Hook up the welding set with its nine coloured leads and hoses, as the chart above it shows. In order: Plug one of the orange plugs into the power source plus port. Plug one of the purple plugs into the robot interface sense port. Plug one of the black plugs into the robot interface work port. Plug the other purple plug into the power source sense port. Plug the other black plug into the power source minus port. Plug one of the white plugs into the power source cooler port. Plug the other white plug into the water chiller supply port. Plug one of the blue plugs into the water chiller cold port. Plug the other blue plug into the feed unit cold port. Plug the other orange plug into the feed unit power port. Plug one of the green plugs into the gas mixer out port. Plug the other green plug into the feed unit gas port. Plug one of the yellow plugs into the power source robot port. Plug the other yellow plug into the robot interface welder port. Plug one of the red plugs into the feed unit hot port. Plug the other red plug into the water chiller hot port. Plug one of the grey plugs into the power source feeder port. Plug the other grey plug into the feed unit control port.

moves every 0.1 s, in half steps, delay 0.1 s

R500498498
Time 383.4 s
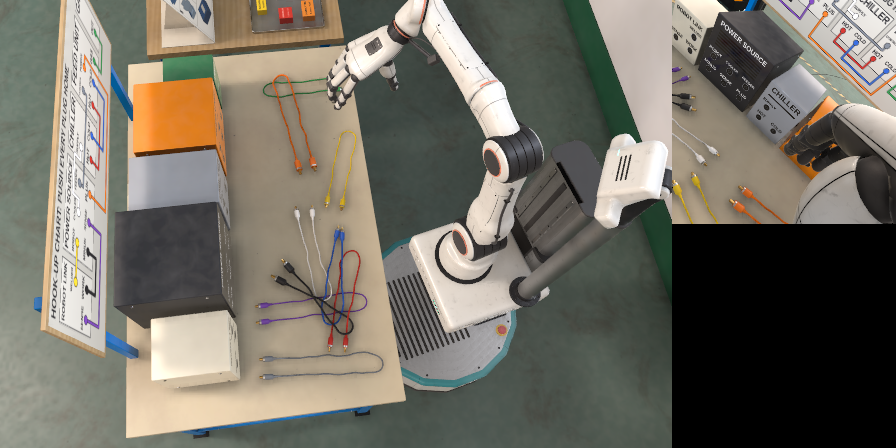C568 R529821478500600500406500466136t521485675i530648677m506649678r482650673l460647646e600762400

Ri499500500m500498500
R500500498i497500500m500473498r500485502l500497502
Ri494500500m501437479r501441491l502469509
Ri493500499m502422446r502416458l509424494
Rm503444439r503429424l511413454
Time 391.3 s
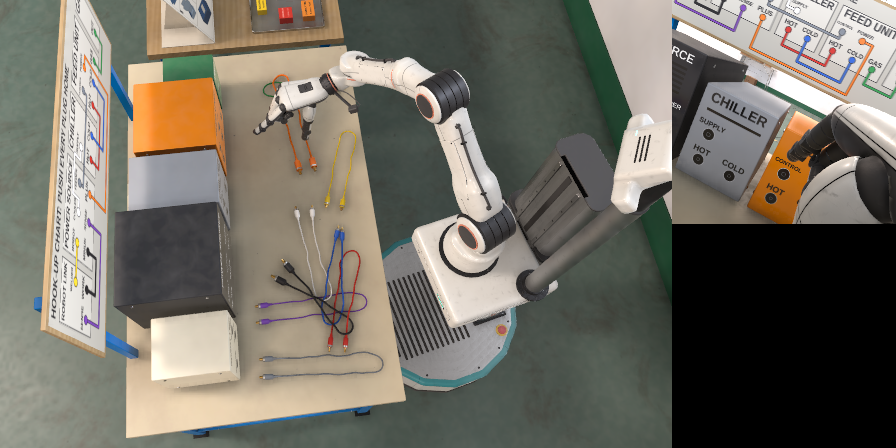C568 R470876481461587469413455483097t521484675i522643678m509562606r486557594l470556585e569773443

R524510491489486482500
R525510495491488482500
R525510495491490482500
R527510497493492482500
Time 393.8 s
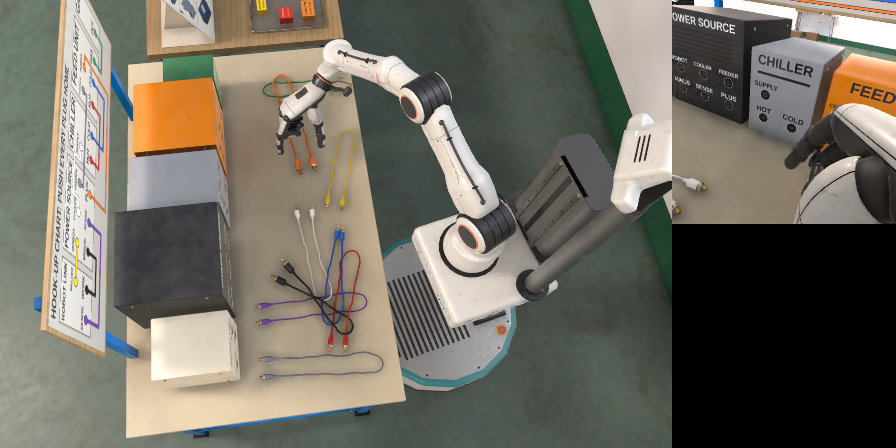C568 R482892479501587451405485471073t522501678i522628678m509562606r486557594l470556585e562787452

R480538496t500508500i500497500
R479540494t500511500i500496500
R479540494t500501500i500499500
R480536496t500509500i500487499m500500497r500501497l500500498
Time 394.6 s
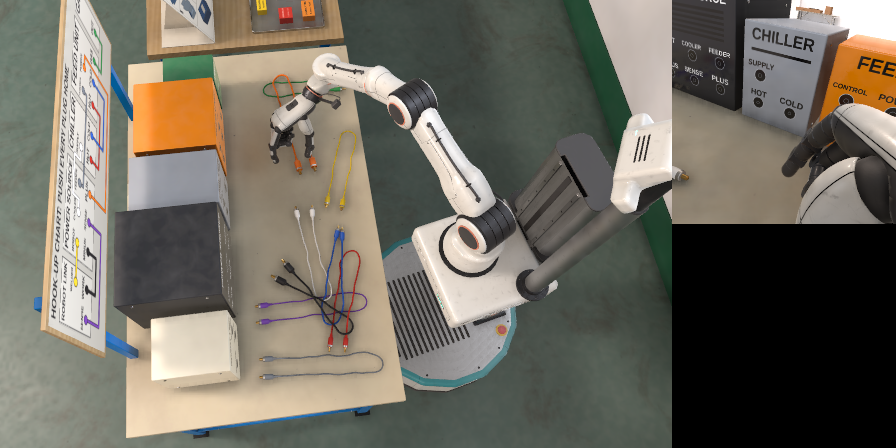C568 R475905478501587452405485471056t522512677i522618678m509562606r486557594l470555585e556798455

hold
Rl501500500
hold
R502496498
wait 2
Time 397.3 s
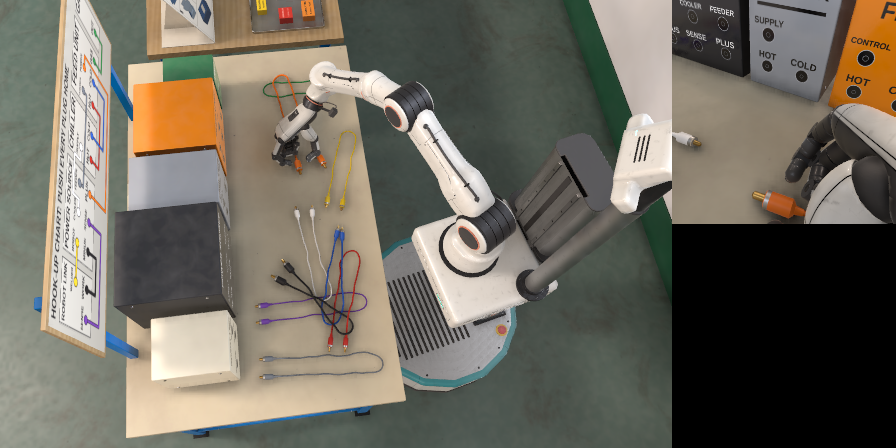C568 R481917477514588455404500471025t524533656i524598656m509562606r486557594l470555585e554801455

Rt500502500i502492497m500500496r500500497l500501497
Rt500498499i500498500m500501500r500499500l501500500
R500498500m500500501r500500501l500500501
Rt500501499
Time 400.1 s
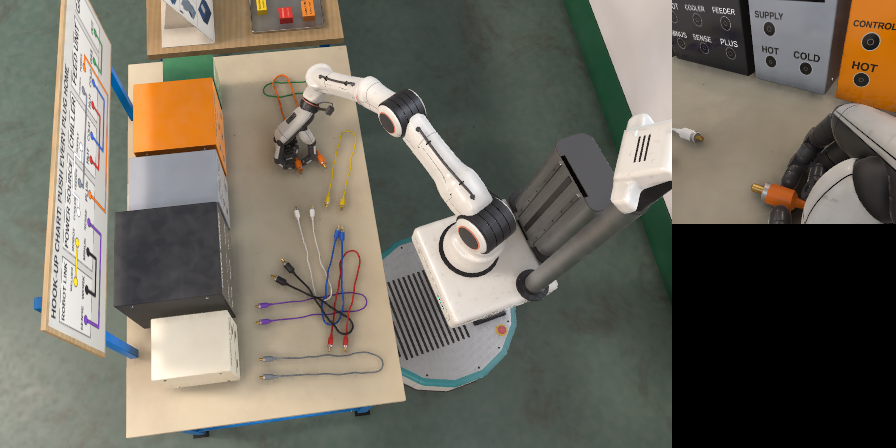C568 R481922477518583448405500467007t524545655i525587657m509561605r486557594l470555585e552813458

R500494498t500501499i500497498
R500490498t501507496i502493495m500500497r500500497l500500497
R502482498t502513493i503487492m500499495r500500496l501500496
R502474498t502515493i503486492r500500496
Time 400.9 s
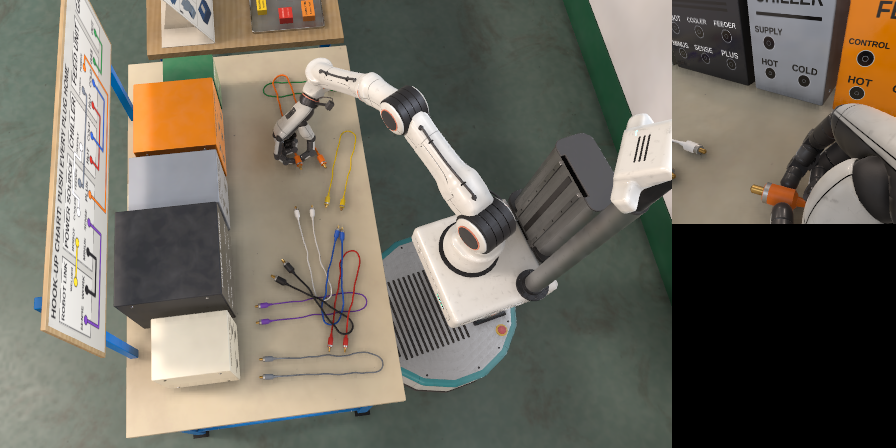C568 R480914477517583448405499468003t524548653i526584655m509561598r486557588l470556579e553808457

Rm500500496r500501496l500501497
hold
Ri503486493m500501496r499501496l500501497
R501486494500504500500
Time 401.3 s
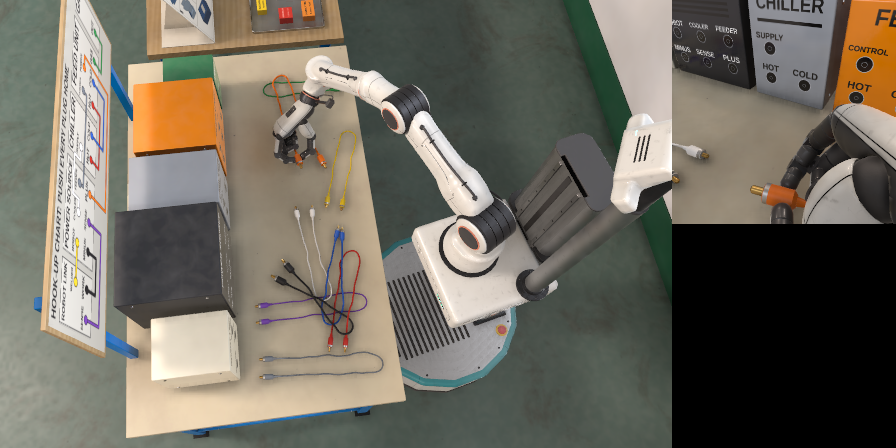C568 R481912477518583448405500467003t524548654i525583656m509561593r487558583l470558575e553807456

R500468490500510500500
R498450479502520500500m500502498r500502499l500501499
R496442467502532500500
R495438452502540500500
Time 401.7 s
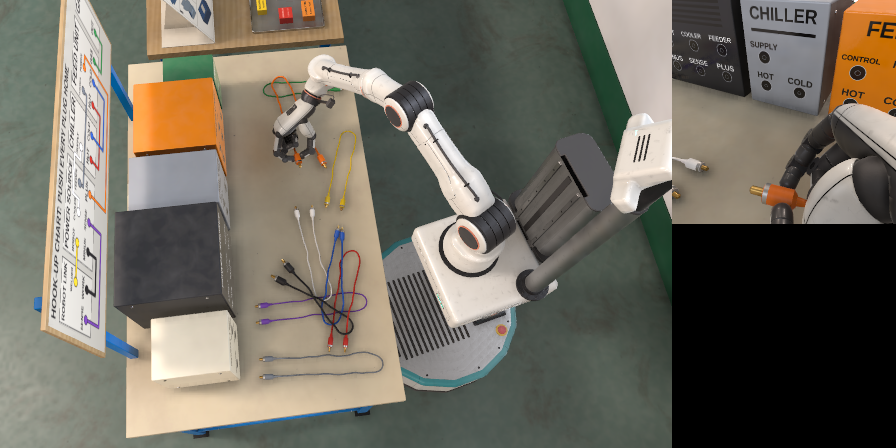C568 R480907475514583446403500475004t524548654i526583656m509562590r486559580l469559573e555798454

R493442444504546501500r499502499
R490446437504550501500
R490454429504552499500
R489464422504554499500
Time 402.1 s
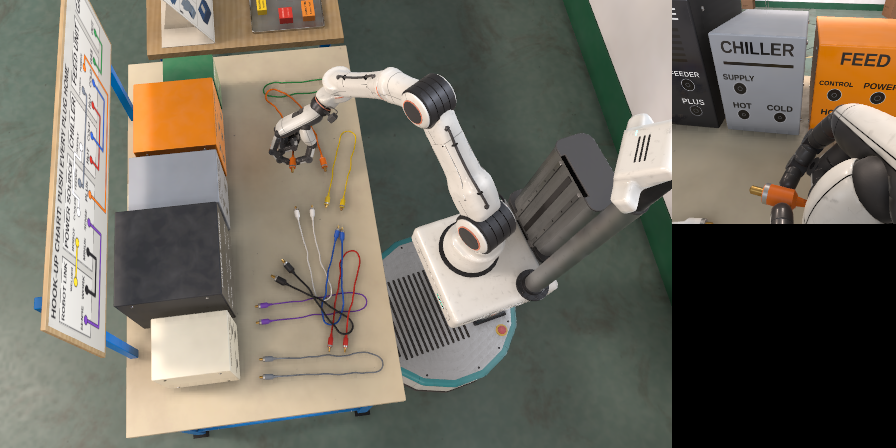C568 R477895463495584447400499509004t524548654i526583656m509564589r486561580l469559572e563774440

R486472416504556499500
R487482422502552498500
R487492432502544498500
R487498442502538498500
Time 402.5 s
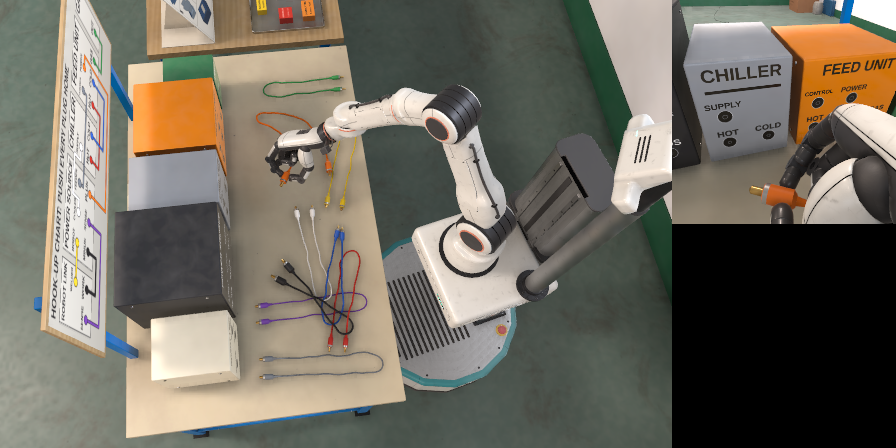C568 R473889448475586455412500548004t524548654i526583656m509564589r485561580l469559572e570758420

R489502451502530498500
R492504460502524498500
R491506464502522500500
R490504467502520500500t504515494
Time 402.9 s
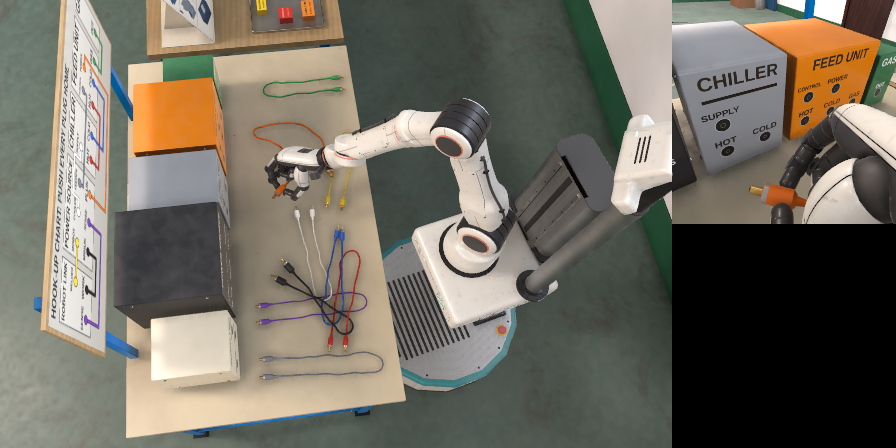C568 R470889437466586463427500568004t524548654i526583656m509564589r485561580l469559572e572754410

R492506470502520498500
R493506474502518498500
R493510474502518500500
R493510476500518500500
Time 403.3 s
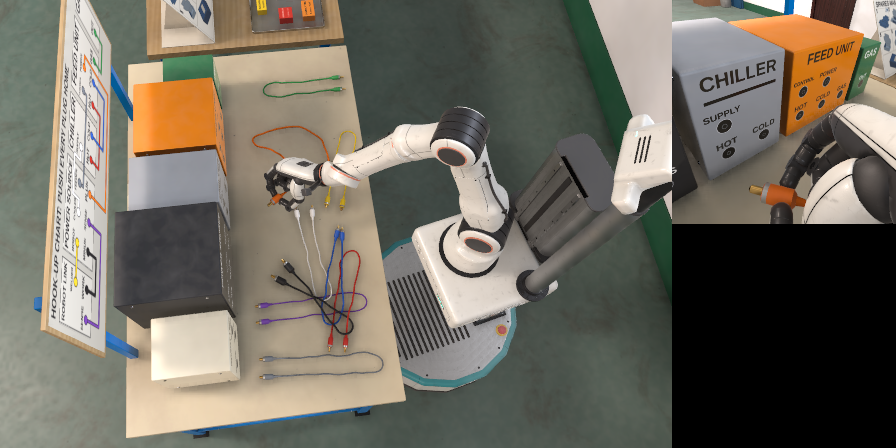C568 R467891431462587469437500578004t524548654i526583656m509564589r485561580l469559572e571753404

R493510474500518498500
R491512472502518498500
R490514469502520498500
R488520467502524498500
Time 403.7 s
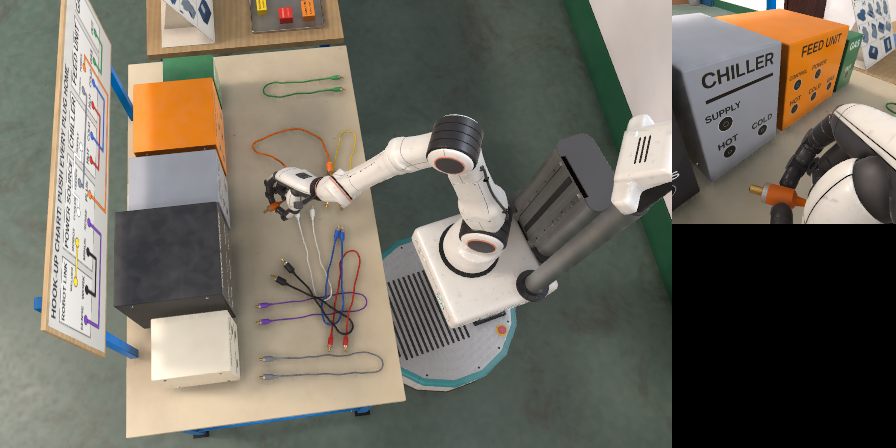C568 R465894425458587475448500585004t525548654i526583656m509564589r485561580l469559572e568754400

R485522462502526500500
R482530458500528498500
R478536455500530498500
R471544449500532498500
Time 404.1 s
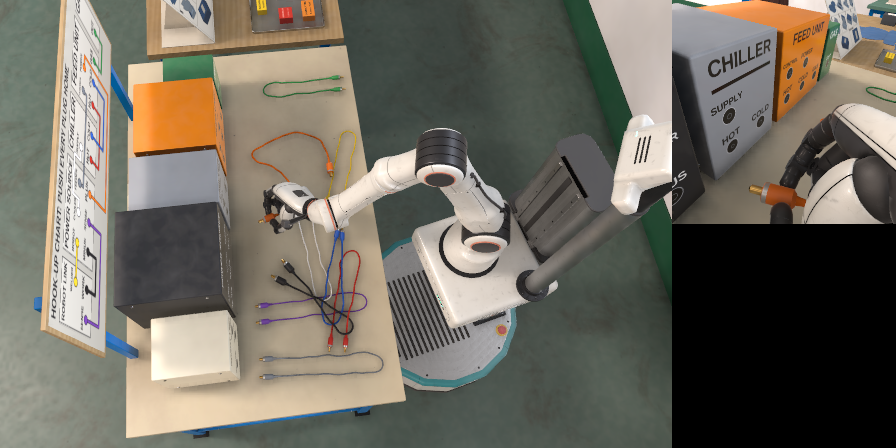C568 R461899418455588483465500594004t525548654i526583656m509564589r485561580l469559572e560757394

R462552446502532498500
R456550453502524498500
R456540467500512498500
R467522483
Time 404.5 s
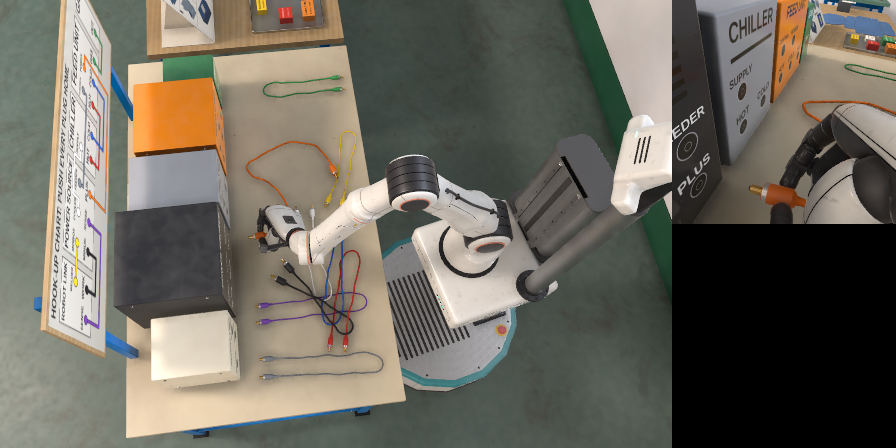C568 R453909407454588494486499599004t525548654i526583656m509564589r485561580l469559572e546768384

R487506495
hold
R502496500
hold
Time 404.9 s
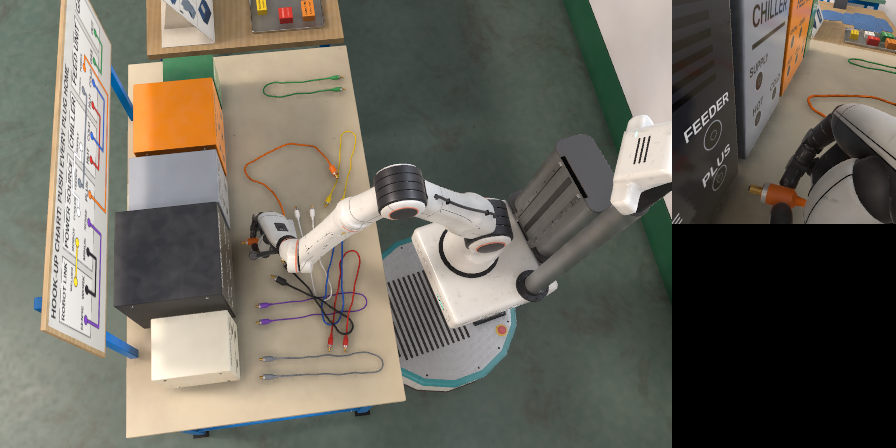C568 R449913405454589494487500599004t525548654i526583656m509564589r485561580l469559572e542771383

hold
hold
R502498502
hold
hold
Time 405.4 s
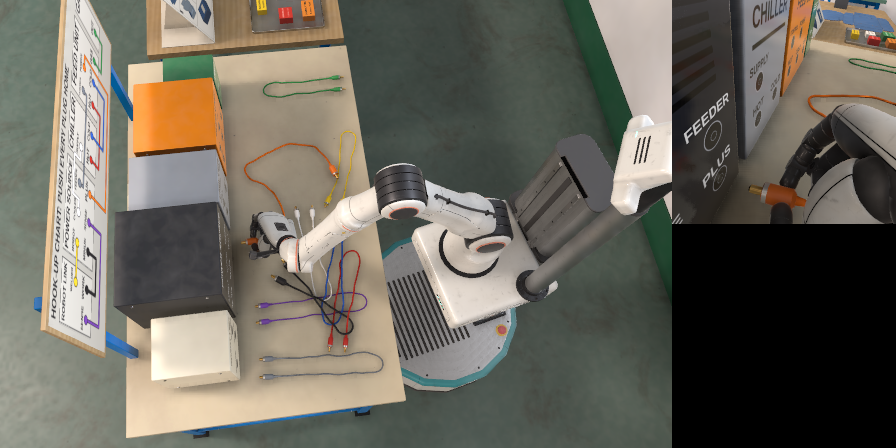C568 R448913405454589494487500599004t525548654i526583656m509564589r485561580l469559572e542771383

hold
R487498495498504508500
R471498490499506514500
R467498489500504512500
R473498495499502504500
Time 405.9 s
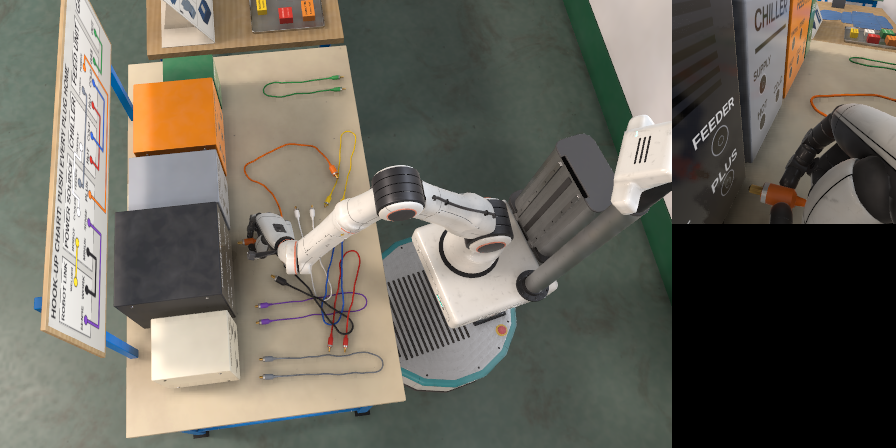C568 R445913404449586495489500599004t525548654i526583656m509564589r485561580l469559572e541773382

R480498498
R484496499
hold
hold
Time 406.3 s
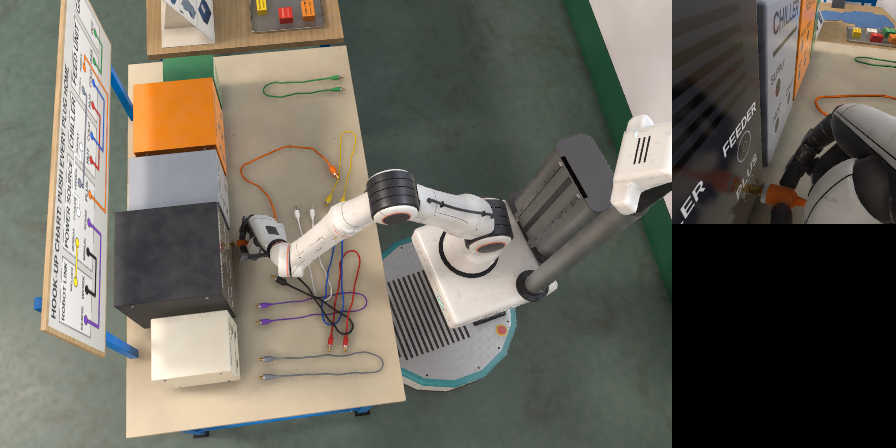C568 R439912403448585495490500600004t525548654i526583656m509564589r485561580l469559572e539776381

R502498500
hold
R500498500t504516493i502484491
R496498499t505517493i503483491
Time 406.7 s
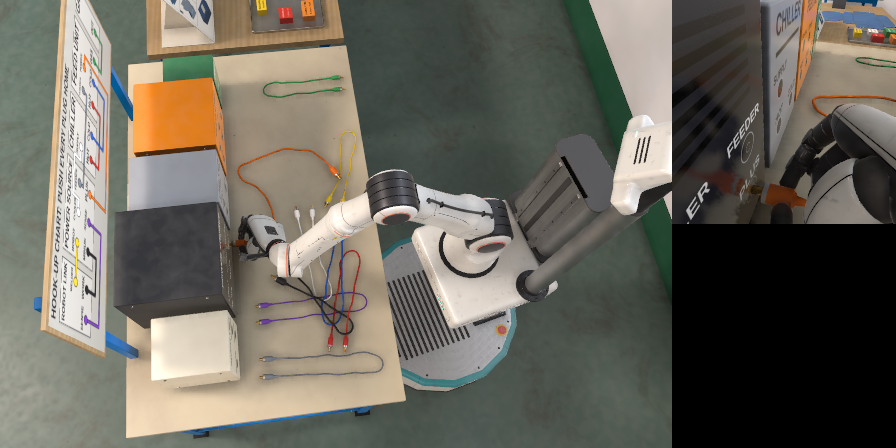C568 R439912403448585495490500600004t524548654i526583656m509564589r485561580l469559572e538776381

R495498497t505518492
R491498496i503483491
R489496494i501482490
R489496494
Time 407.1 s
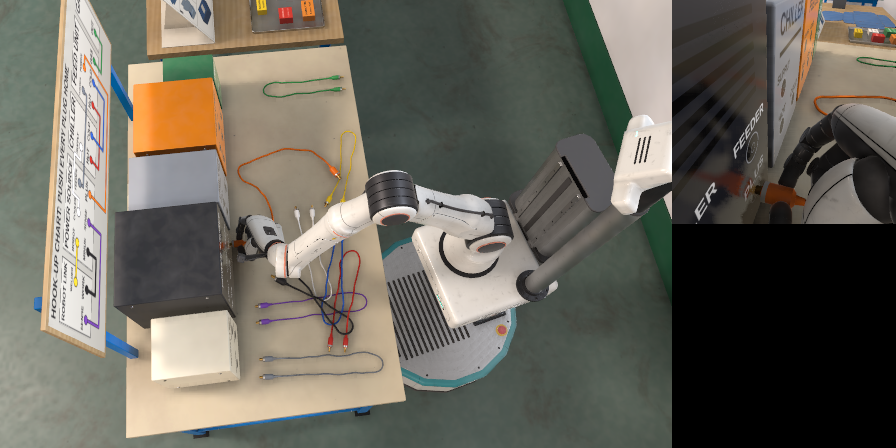C568 R438912403448585495490500600004t526548653i527583656m509564589r485561580l469559572e538776381

R489494496
R484496497
R482496496
R480496496
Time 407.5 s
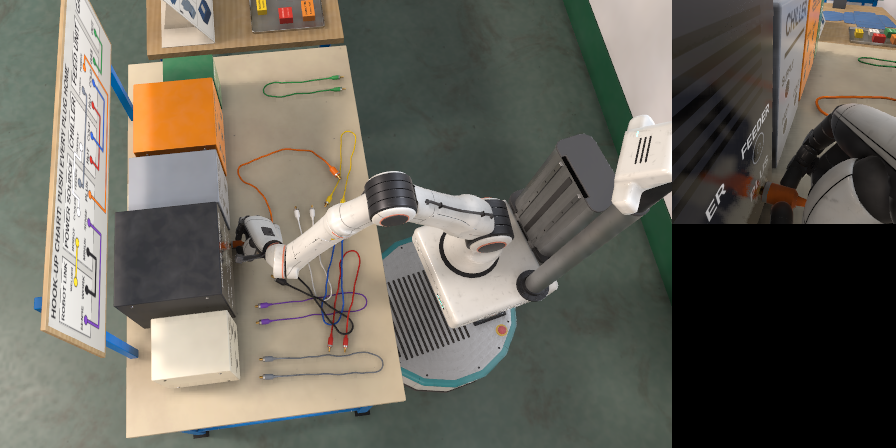C568 R437912403448585495491500600004t525549653i526584656m509564589r485561580l469559572e537777381

R483496495
R487496495
R487496495
Rt503517493
hold
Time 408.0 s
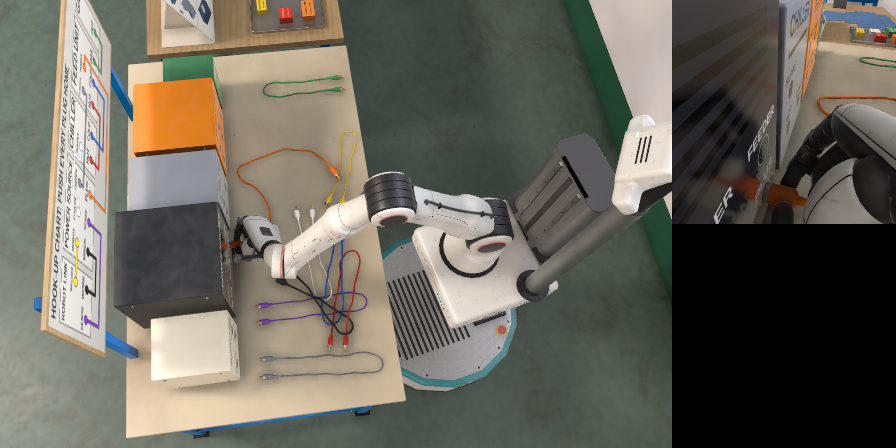C568 R435912403448585495491500600004t524549653i526584656m509564589r485561580l469559572e537778381

Rt502513495i502486493
R491496494t501504498i501495498
R495496495t501499500i500499500
Rt501498500i500500499
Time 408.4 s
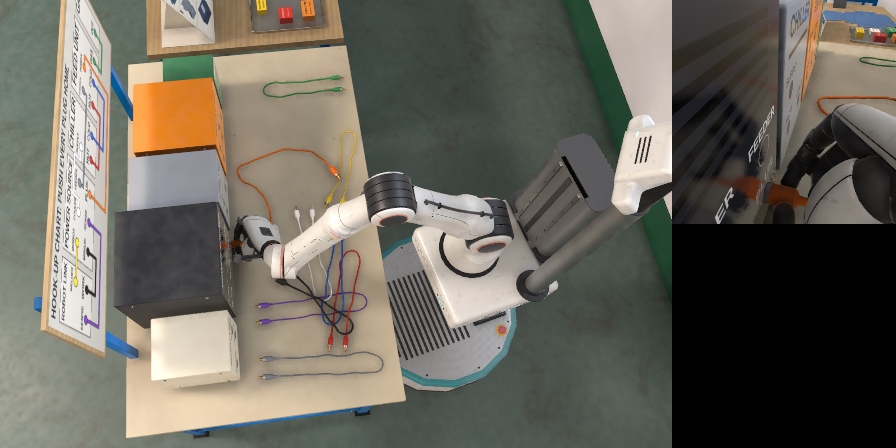C568 R435912402448585495491500600004t523549653i525585656m509564589r485561580l469559572e537777381

R496498497t501498500i500500499
R500498498t501497500i500501499
R504496499t500494501i499505500m500499503r500499502l500499502
R506488499t500494501i499507500m500499508r500500505l500500504
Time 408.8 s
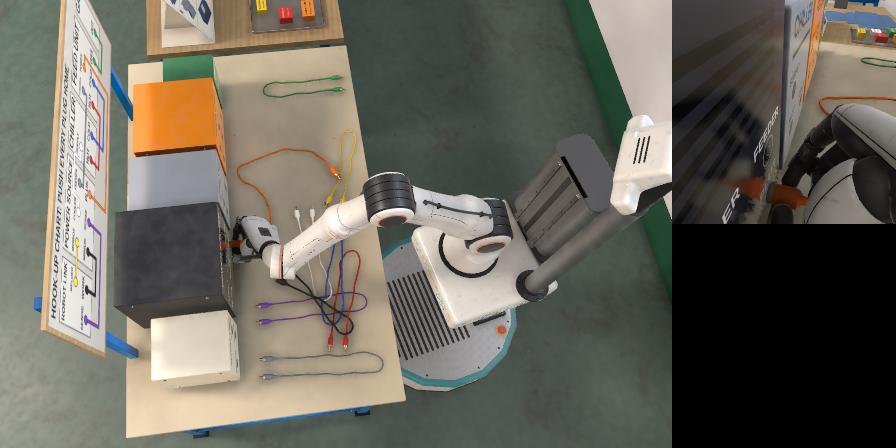C568 R435912402448585495490500600009t524546653i525588656m509564589r485561580l469559572e537777381

R514480503t500496501i499507500m500497511r500498505l501497507
R535466511501496494500i500503500m500498510r501495506l501499504
R553456519502492488500t500499501m500500508r500497506l501497507
R552460516502494490500i500499500m500501505r500498505
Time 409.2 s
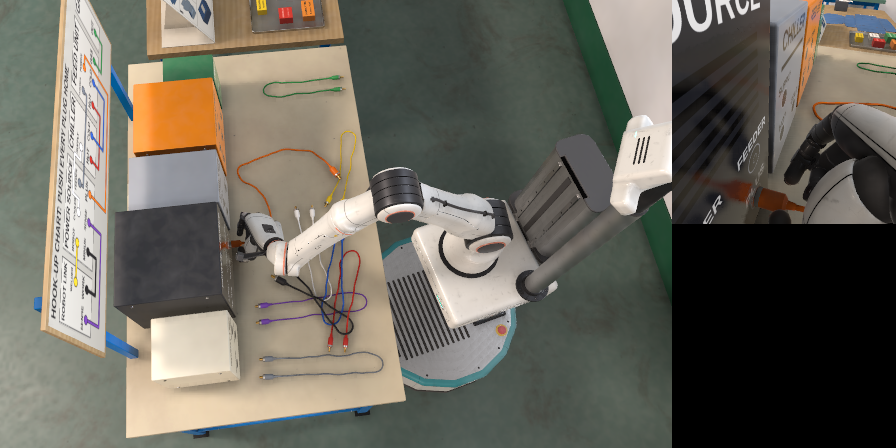C568 R440907403450587494488500599016t524541654i524595656m509561601r486557587l469557579e541773381

R539476508m500501503l501498504
R520490502r500500503l501500502
Rm500500501
Rr500501502
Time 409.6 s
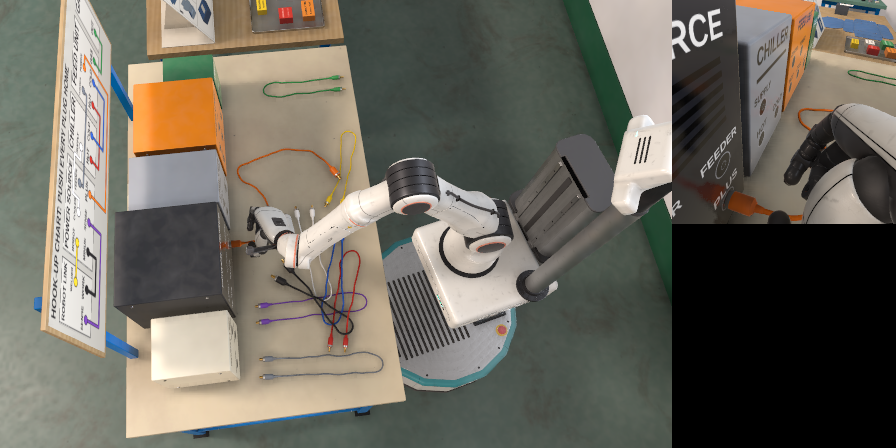C568 R447902405453588494486500599017t524540655i524594656m509562605r486556592l470555584e548766383

Rr500501502
R504496501500498500500
R518488504500490500500
R533480507500482500500
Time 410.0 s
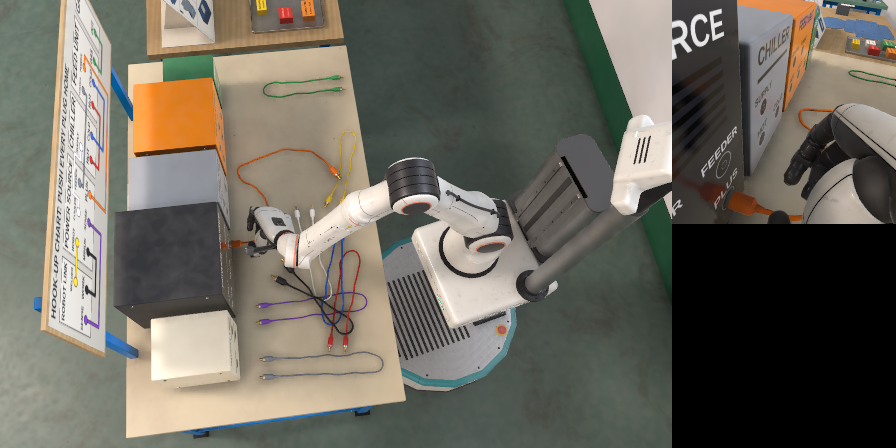C568 R447902405453588493485500599017t524540655i524594656m509562605r486557594l470556584e548766383

R541480508498472500500
R540484506498464500500t500501500i500499500
R538488505500462500500
R536490505500464502500t501500500
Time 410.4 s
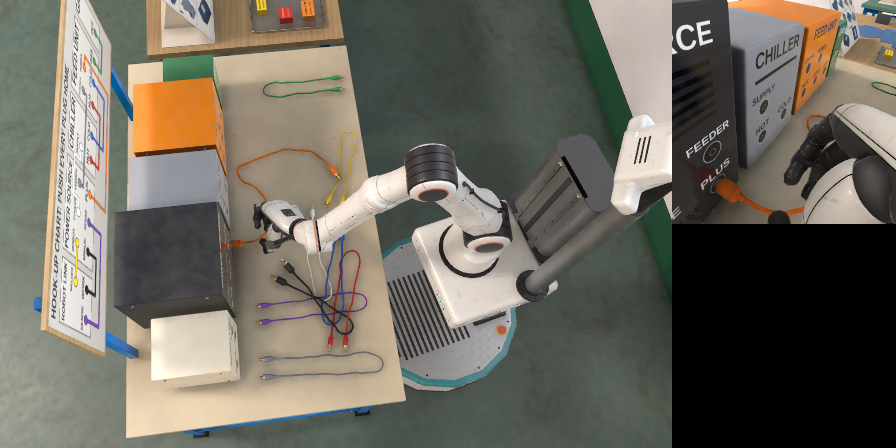C568 R455899405456588483463500593016t524540655i524594656m509562605r486557594l470556584e556760388

R534492503498466502500t500501500i500499500
R530494502498468500500t501506498i501493498m500500497r500500497l500500498
R526494503498470500500t501512496i502488496m500499495r500500496l501500496
R526494503498472500500t500501500i500499500m500500501r500500501l500500501
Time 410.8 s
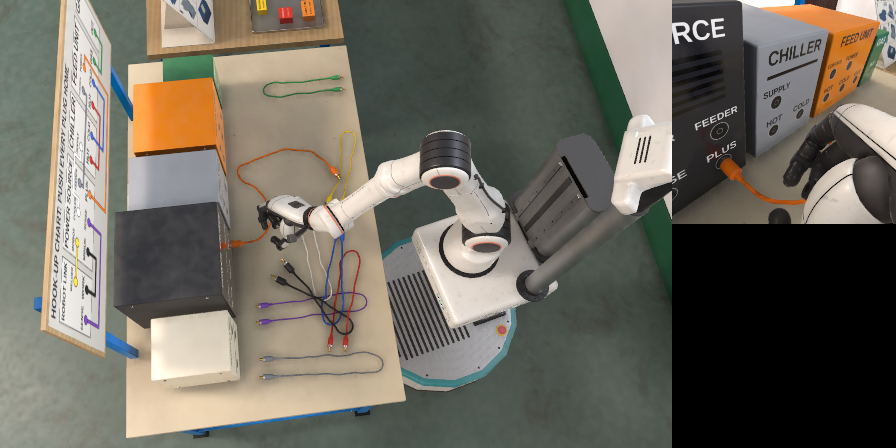C568 R462897405462589473441499581010t524544654i525590655m509562603r486557592l470556583e563756393

R526494501498472500500t500500501i500499500m500500502r500500501l500500501
R524496501498474502500t499494503i499505503m500500503r500500503l500500503
R524496501498474502500t500497501m500501502
R524496501498472500500
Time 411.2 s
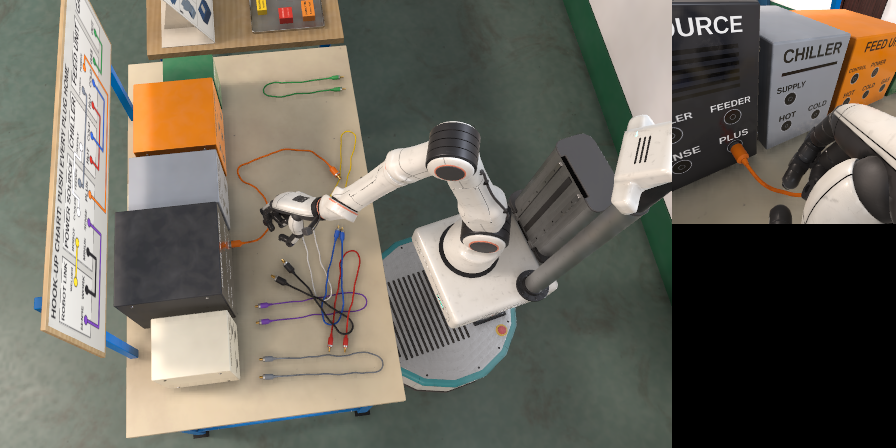C568 R468897406468588466426499568009t524545654i525589656m509561604r486557594l470556584e567754397

R524496501498470500500
R526498501498468500500
R529498500498466500500
R533498500498462500500
